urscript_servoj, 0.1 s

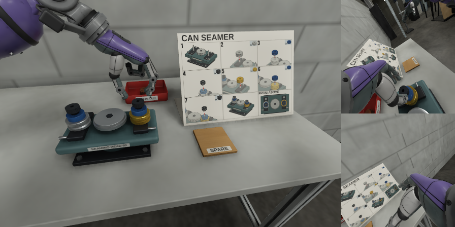R joints 51 69 23 121 -94 73 -106, 495 -299 228, 33 76 -56, 91 -42 -4, 96, tips 15 -12 123, 21 106 124, 4 106 125, -13 107 122. L joints 145 64 -89 104 114 -71 -16, 506 203 165, 0 0 -100, -54 84 0, 42, tips 21 -19 124, 24 -77 125, 5 -75 125, -10 -40 61. Torso joints 296. Base. Camera 204 25 343, 78 23 -59, 28 -96 0
servoj([0.8975, 1.2047, 0.4084, 2.1043, -1.6378, 1.2781, -1.8419]) # right
rq_move(0) # right
set_thumb([0.015, -0.012, 0.123]) # right
set_index([0.021, 0.106, 0.124]) # right
set_middle([0.004, 0.106, 0.125]) # right
set_ring([-0.013, 0.107, 0.122]) # right
servoj([2.5328, 1.1219, -1.5481, 1.8130, 1.9857, -1.2409, -0.2762]) # left
rq_move(144) # left
set_thumb([0.021, -0.019, 0.124]) # left
set_index([0.024, -0.077, 0.125]) # left
set_middle([0.005, -0.075, 0.125]) # left
set_ring([-0.010, -0.040, 0.061]) # left
set_torso([0.296])
set_base([0.000, 0.000, 0.0000])

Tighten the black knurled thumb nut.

servoj([0.8972, 1.2046, 0.4101, 2.1061, -1.6377, 1.2792, -1.8407]) # right
servoj([2.5798, 1.1406, -1.5128, 1.8275, 1.9653, -1.2691, -0.2155]) # left
rq_move(70) # left
set_thumb([0.016, -0.005, 0.124]) # left
set_index([0.024, -0.091, 0.125]) # left
set_middle([0.006, -0.089, 0.125]) # left
set_ring([-0.010, -0.040, 0.065]) # left
set_base([0.000, 0.000, -0.0002])
